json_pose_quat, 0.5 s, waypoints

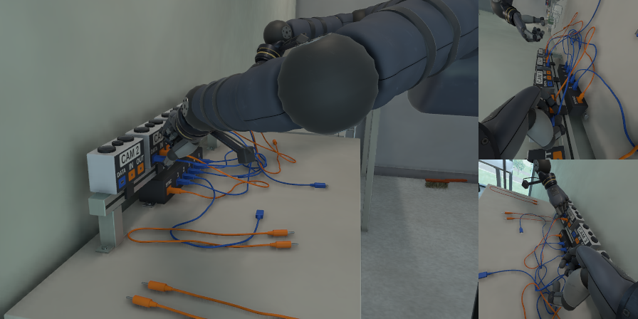R 465 -140 143, -14 11 -98, 54 84 2, 16, tips 17 25 106, 17 69 107, 7 44 74, -10 40 66, -22 39 59. L 572 160 108, 66 -6 -74, -7 99 -15, 0, tips 18 -37 106, 19 -53 108, 6 -45 62, -10 -43 56, -22 -42 51. Base. Camera 198 952 397, 26 -91 -31, -96 -28 1
{"right": {"position": [0.465, -0.140, 0.143], "rotation": [0.083, -0.279, -0.956, -0.032], "gripper": 0.016, "thumb": [0.017, 0.025, 0.106], "index": [0.017, 0.069, 0.107], "middle": [0.007, 0.044, 0.074], "ring": [-0.010, 0.040, 0.066], "little": [-0.022, 0.039, 0.059]}, "left": {"position": [0.572, 0.160, 0.108], "rotation": [0.353, -0.060, 0.932, -0.055], "gripper": 0.000, "thumb": [0.018, -0.037, 0.106], "index": [0.019, -0.053, 0.108], "middle": [0.006, -0.045, 0.062], "ring": [-0.010, -0.043, 0.056], "little": [-0.022, -0.042, 0.051]}, "base": [0.000, 0.000, 0.000]}

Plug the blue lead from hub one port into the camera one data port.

{"right": {"position": [0.464, -0.141, 0.143], "ring": [-0.010, 0.040, 0.065], "little": [-0.021, 0.039, 0.059]}, "left": {"position": [0.572, 0.159, 0.108], "rotation": [0.352, -0.060, 0.932, -0.055], "gripper": 0.006, "thumb": [0.018, -0.032, 0.107], "index": [0.018, -0.062, 0.108], "middle": [0.006, -0.044, 0.070], "ring": [-0.010, -0.040, 0.065], "little": [-0.021, -0.039, 0.059]}}
